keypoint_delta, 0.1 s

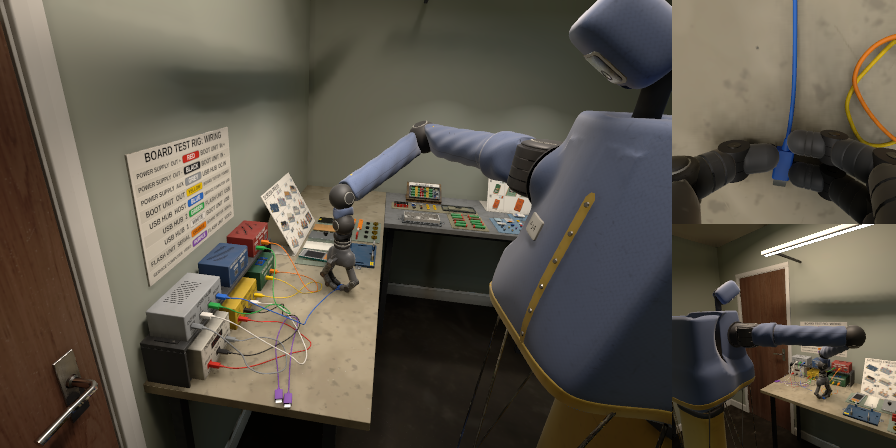R 47 731 1128, -1 100 0, -82 -1 57, 7, tips 0 -16 159, 15 12 160, -15 15 160. Base. Camera 739, 2 38 92, 100 -5 0

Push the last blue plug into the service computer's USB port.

R500487500494500503506500496t500505497i500497499m500496498 B500500500
